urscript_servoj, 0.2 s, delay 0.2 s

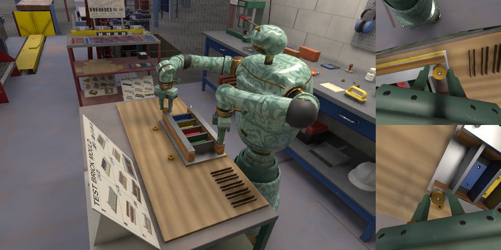R joints 103 33 -82 89 -131 122 155, 553 -170 964, 0 0 -100, -64 77 0, 39. L joints 127 40 -109 124 -103 94 -155, 413 152 963, 0 0 -100, 43 90 0, 39. Torso joints 246. Base. Camera 899 853 1564, -35 -76 -54, -92 39 5
servoj([1.7919, 0.5838, -1.4358, 1.5586, -2.2905, 2.1261, 2.6975]) # right
rq_move(165) # right
servoj([2.2204, 0.7064, -1.9032, 2.1592, -1.7954, 1.6332, -2.7093]) # left
rq_move(165) # left
set_torso([0.246])
set_base([0.000, 0.000, 0.0000])

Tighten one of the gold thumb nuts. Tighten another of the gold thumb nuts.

servoj([1.8657, 0.5850, -1.5479, 1.5541, -2.1721, 2.0252, 1.9492]) # right
servoj([2.1809, 0.7164, -1.8653, 2.1566, -1.8247, 1.6655, -1.9175]) # left
set_torso([0.247])
set_base([0.000, 0.000, -0.0001])
